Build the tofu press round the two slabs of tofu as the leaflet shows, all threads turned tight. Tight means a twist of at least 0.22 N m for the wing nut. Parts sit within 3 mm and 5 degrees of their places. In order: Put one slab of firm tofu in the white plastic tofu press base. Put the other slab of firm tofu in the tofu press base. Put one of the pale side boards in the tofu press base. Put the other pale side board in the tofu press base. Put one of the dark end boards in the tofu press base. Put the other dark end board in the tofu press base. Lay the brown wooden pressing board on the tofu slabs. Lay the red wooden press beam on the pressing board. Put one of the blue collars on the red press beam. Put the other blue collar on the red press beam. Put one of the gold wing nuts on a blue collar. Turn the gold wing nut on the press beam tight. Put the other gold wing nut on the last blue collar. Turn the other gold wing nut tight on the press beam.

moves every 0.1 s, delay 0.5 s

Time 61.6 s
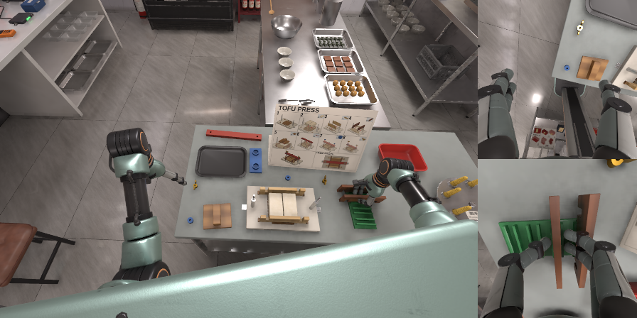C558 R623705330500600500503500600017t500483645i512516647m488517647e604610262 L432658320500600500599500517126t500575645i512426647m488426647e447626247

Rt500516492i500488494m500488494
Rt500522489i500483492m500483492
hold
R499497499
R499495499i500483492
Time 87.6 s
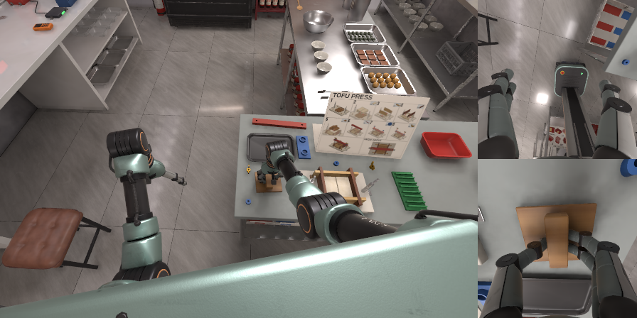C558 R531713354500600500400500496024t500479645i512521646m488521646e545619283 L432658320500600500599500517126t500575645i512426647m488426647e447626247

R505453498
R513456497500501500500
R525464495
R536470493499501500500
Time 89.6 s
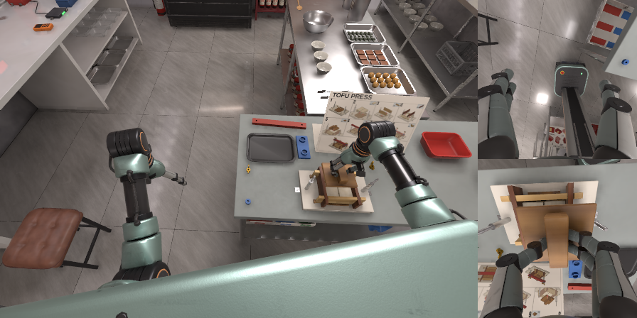C558 R598677343500600500400500503024t500480645i512521646m488521646e602611264 L432657320500600500599500517126t500575645i512426647m488426647e447626247

R499503498
hold
hold
hold
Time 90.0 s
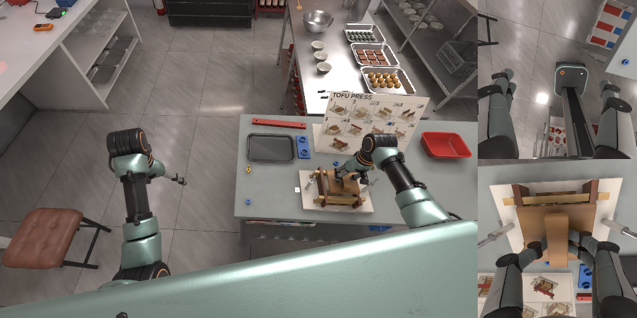C558 R604690342499600499400499504024t500480645i512521646m488521646e600612265 L431658320500600500599500517126t500575645i512426647m488426647e447626247

hold
hold
hold
R499498499
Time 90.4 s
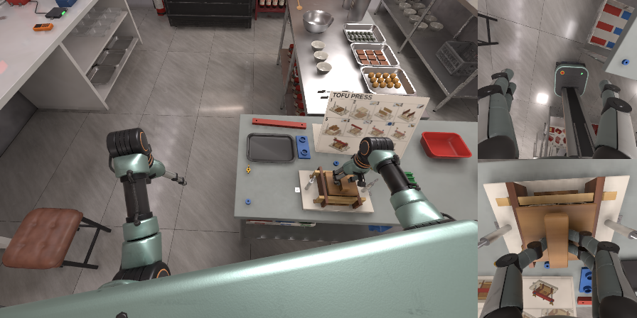C558 R604693342500600500400500504024t500480645i512521646m488521646e598613265 L432657320500600500599500517126t500575645i512426647m488426647e447626247

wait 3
R499500499
R499505499500500501500
R499509499
R499510499
R499509499
R499507498
R499504499
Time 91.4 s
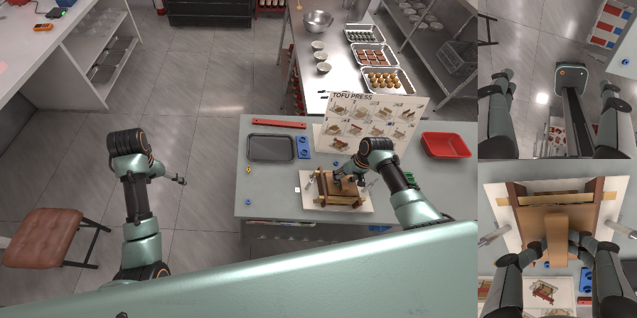C558 R604693342500600500400500504024t500480645i512521646m488521646e598613266 L432658320500600500599500517126t500575645i512426647m488426647e447626247

hold
hold
hold
Rt500515494i500487496m500487496
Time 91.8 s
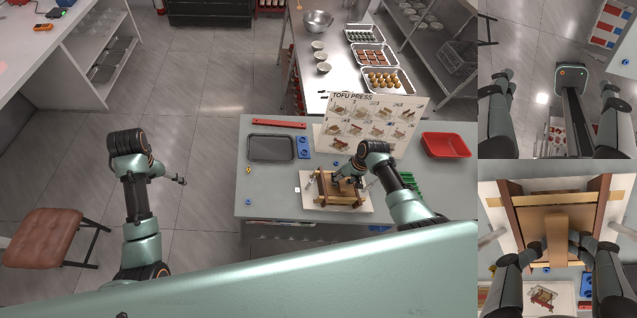C558 R604698342499600500400499504024t500480645i512521646m488521646e596614267 L432658320500600500599500517126t500575645i512426647m488426647e447626247

Rt500505498i500496499m500496499
Rt500499500i500501500m500501500
Rt500498500i500502500m500502500
R500499498t500497500i500503500m500503500
Rt500496500i500504500m500504500
Rt500490500i500509500m500509500
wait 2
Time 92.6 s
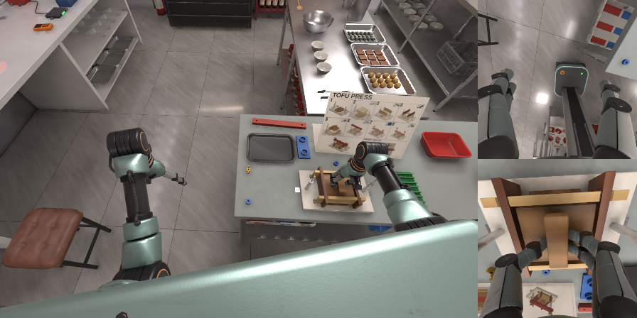C558 R604699342499600500400499504027t500478645i512522647m488522646e595615268 L432658320500600500599500517126t500575645i512426647m488426647e447626247

Ri500502500
R499498499
R499493500
R498485500500502500500
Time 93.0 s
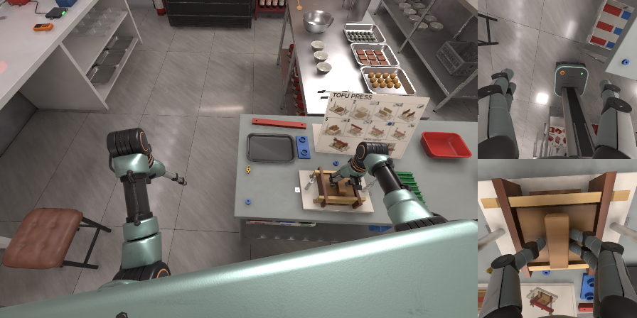C558 R604700342499600500400499504040t500471645i512528647m488528647e595615268 L432658320500600500599500517126t500575645i512426647m488426647e447626247

R497474503500508500500
R494467507500514500500
R491468513500522500500
R488475518500528500500
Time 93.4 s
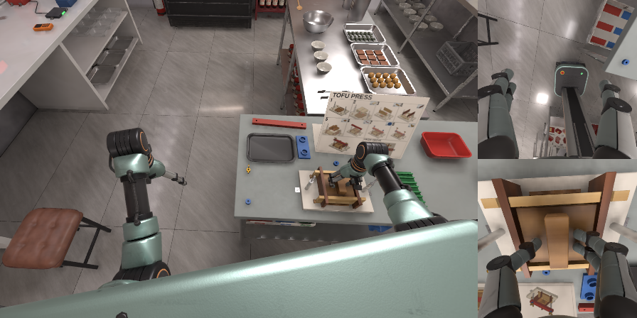C558 R604699342499600500400499504048t500467645i512532647m488532647e595614267 L432658320500600500599500517126t500575645i512426647m488426647e447626247

R488489519500530500500
R488502517499528500500
R492508511499520500500
R494507507500513500500
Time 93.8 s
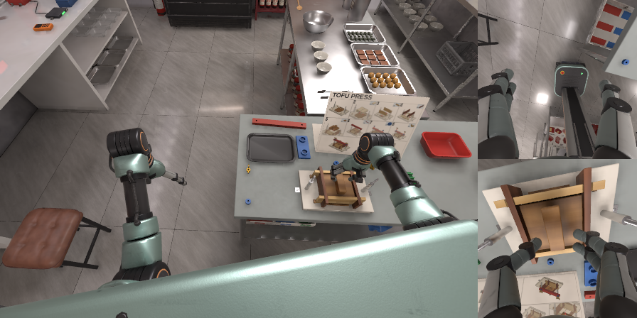C558 R602687346499600500403499525048t500467645i512532647m488532647e598612268 L432657320500600500599500517126t500575645i512426647m488426647e447626247

R497504502501506500500
hold
hold
hold
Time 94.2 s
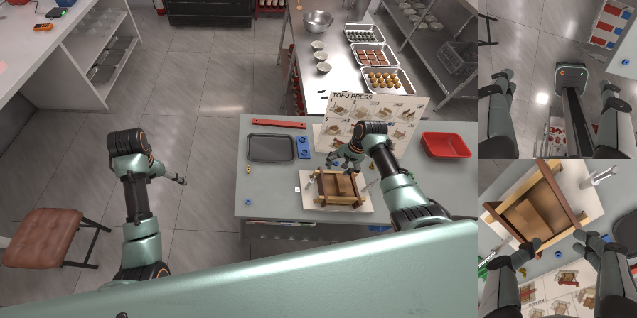C558 R598685353499600499419499558048t500467645i512532647m488532647e594613274 L432658320500600500599500517126t500575645i512426647m488426647e447626247

B500501500
B503505499
B509513496
B515523493
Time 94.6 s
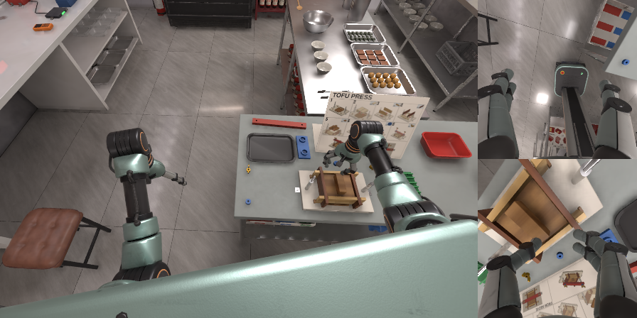C558 R597687354499600500424499565048t500467645i512532647m488532647e591614276 L432657320500600500599500517126t500575645i512426647m488426647e447626247

B520532491
B526540489
B530546487
B532550486
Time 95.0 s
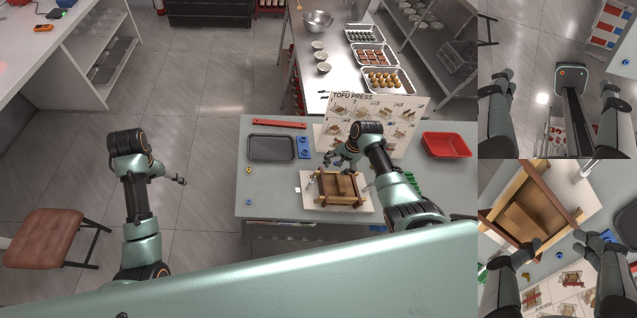C558 R596687355498600500424499565048t500467645i512532647m488532647e590614276 L431657321499600500599501517126t500575645i512426647m488426647e446626247

B534553485
B537555483
B536554484
B534552485
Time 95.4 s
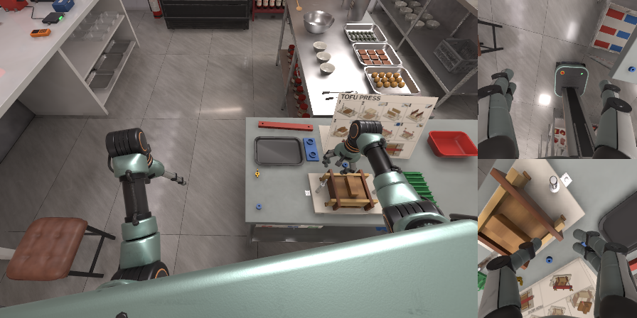C558 R596687355499600500424499564048t500467645i512532647m488532647e590614277 L431658321500600500599500517126t500575645i512426647m488426647e446626247

B531549486
B528544487
B523536490
B518528492
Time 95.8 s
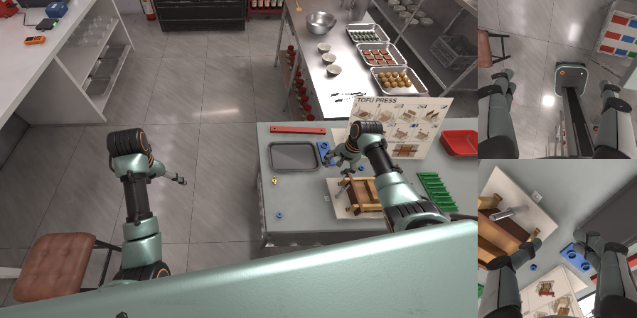C558 R597687355499600500424499564048t500467645i512532647m488532647e594614276 L432657321500600500599500517126t500575645i512426647m488426647e450626246

B513520494
B507510497
B504503499
B508501498
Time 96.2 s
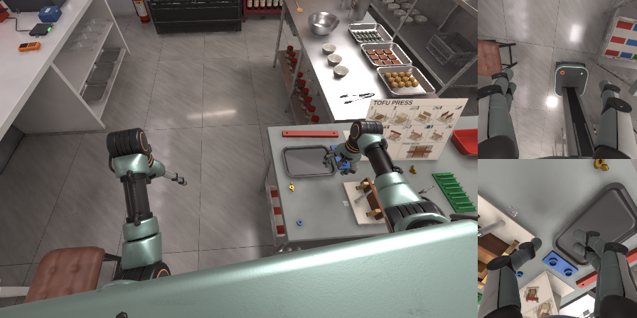C558 R598687354499600500424499564048t500467645i512532647m488532647e595614275 L432658320500600500599500517126t500575645i512426647m488426647e451626245

B516501495
B525502493
B533503492
B541503490
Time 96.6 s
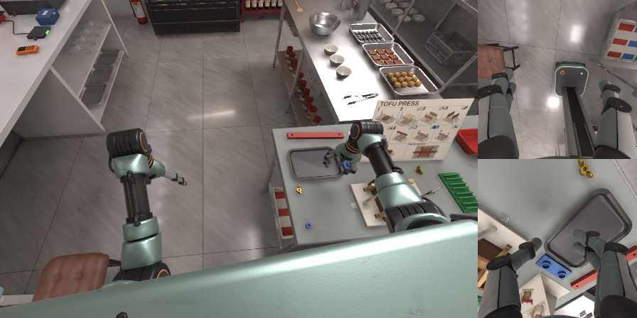C558 R598687354499600500424499564048t500467645i512532647m488532647e593614275 L432658320500600500599500517126t500575645i512426647m488426647e449626246

B547503488
B553504486
B557504485
B559504485
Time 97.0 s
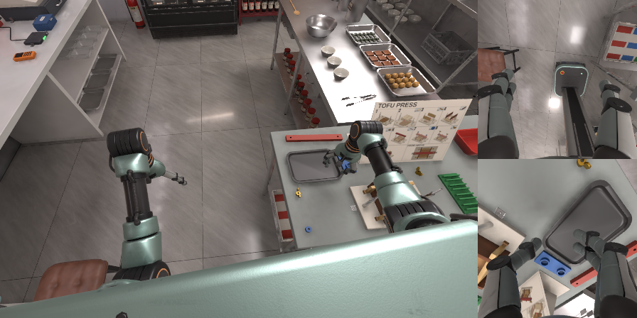C558 R596687356499600501424498564048t500467645i512532647m488532647e590614278 L431657321500600500599500517126t500575645i512426647m488426647e446626249

B562504484
B561505484
B562505484
B560504484
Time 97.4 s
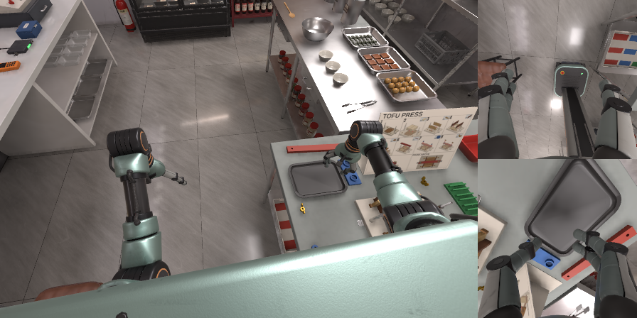C558 R597687355499600500424499564048t500467645i512532647m488532647e591614277 L432658321500600500599500517126t500575645i512426647m488426647e447626247

B558504485
B553504486
B548504487
B541503489
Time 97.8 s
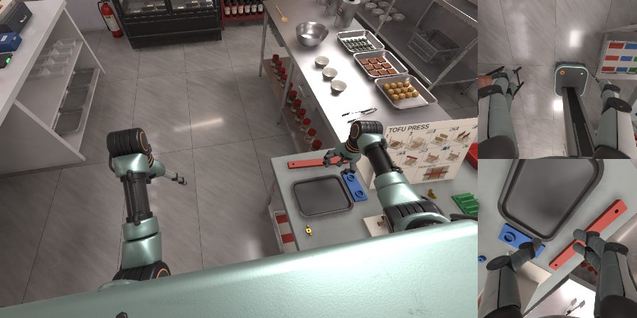C558 R597687354499600500424499564048t500467645i512532647m488532647e592614273 L432658320500600500599500517126t500575645i512426647m488426647e448626243

B534502491
B527502493
R500498498 B518502496
B510501498
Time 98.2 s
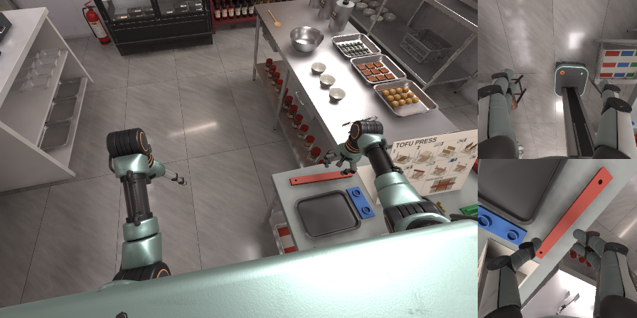C558 R597687354499600500424499564048t500467645i512532647m488532647e592613273 L432658320500600500599500517126t500575645i512426647m488426647e448626243

hold
hold
hold
hold
